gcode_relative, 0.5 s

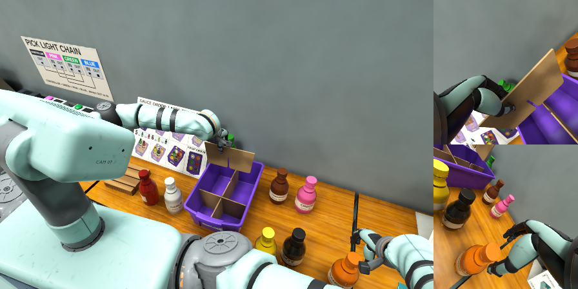R 267 -544 193, 0 0 -100, 98 21 0, 58, tips 13 4 105, 18 74 106, 3 74 106. L 502 -92 255, 1 0 -100, -100 8 -1, 0, tips 13 -33 105, 19 -45 105, 4 -46 105. Base. Camera -141 -296 854, 72 25 -65, 30 -95 -3

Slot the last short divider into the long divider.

T1 G91 G1 X0.0 Y0.5 Z0.2
T2 G91 G1 X-0.3 Y-5.9 Z-10.4
